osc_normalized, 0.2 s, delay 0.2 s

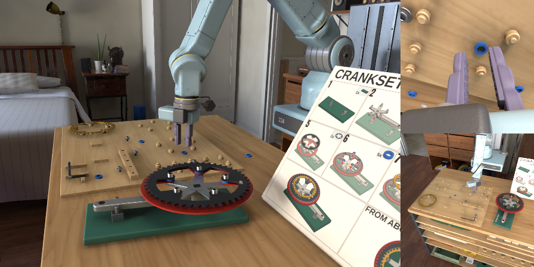R 552 60 879, 2 1 -100, 65 -76 1, 22. Base. Camera 822 866 1156, -34 -89 -29, -93 35 1

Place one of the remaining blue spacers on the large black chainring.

[0.000, -0.007, -0.009, 0.000, -0.001, -0.007, 0.40, 0.000, 0.000, 0.000]
